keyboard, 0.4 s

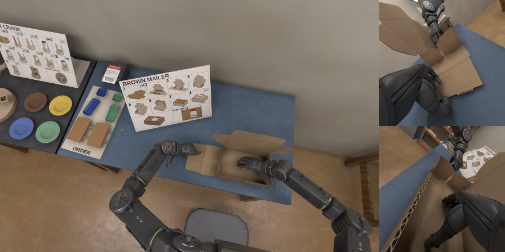R 301 1085 188, -3 100 2, -90 -3 43, 81, tips 13 -11 103, 18 89 104, 3 89 105, -11 90 102, -24 88 86. L 24 1094 261, 19 98 2, -98 19 -11, 21, tips 13 -16 91, 14 -61 91, 5 -37 62, -8 -34 56, -18 -33 50. Base. Camera 1098, 1 93 36, 100 -1 0

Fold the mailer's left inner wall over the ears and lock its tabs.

R> thumb 0 2 0 middle 0 1 0 L> a2 r14 l1 x3
